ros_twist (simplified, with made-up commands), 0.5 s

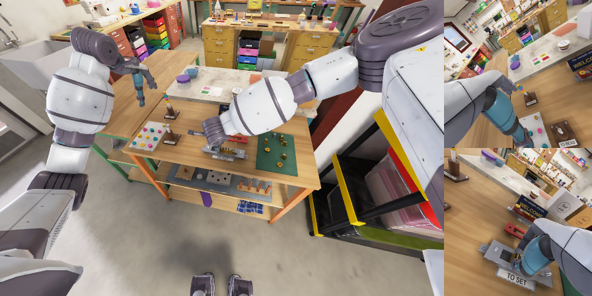R 641 47 885, -3 2 -100, 97 -22 -3, 4, tips 22 40 153, 24 74 155, 9 56 78. L 763 381 1098, 0 0 -100, -100 0 0, 119, tips 21 13 152, 30 -130 154, 6 -130 154. Base. Camera 168 4 1477, 62 4 -79, 6 -100 0

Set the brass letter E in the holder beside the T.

right_twist: {linear: {x: -0.003, y: -0.001, z: -0.008}, angular: {x: -0.01, y: -0.07, z: 0.00}}
right_gripper: {position: 0.000}
right_thumb: {thumb_x: 0.000, thumb_y: 0.000, thumb_z: 0.000}
right_index: {index_x: 0.000, index_y: 0.000, index_z: 0.000}
right_middle: {middle_x: 0.000, middle_y: 0.000, middle_z: 0.000}
left_twist: {linear: {x: 0.000, y: 0.000, z: 0.000}, angular: {x: 0.00, y: 0.00, z: 0.00}}
left_gripper: {position: 0.119}
left_thumb: {thumb_x: 0.000, thumb_y: 0.000, thumb_z: 0.000}
left_index: {index_x: 0.000, index_y: 0.000, index_z: 0.000}
left_middle: {middle_x: 0.000, middle_y: 0.000, middle_z: 0.000}
cmd_vel: {linear: {x: 0.000, y: 0.000}, angular: {z: 0.000}}
